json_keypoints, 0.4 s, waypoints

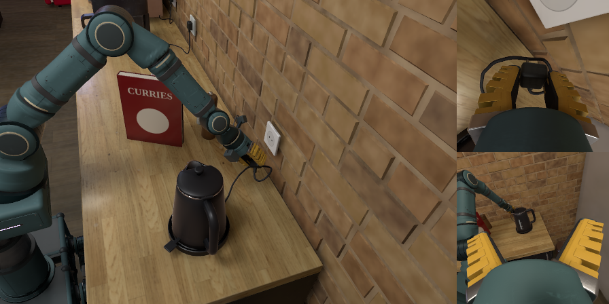R 361 -79 480, 21 98 -7, 98 -21 -1, 87. L 244 789 139, 27 61 -74, 72 38 57, 33. Camera 870 361 835, -66 35 -67, 41 91 7
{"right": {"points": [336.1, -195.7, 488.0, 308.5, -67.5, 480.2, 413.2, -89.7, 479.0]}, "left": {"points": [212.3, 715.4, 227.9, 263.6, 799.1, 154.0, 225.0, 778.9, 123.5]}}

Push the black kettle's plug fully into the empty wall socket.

{"right": {"points": [336.5, -195.9, 487.9, 308.9, -67.7, 480.1, 413.5, -89.9, 478.9]}, "left": {"points": [190.4, 705.3, 223.1, 219.6, 800.8, 155.5, 197.7, 798.2, 146.5]}}
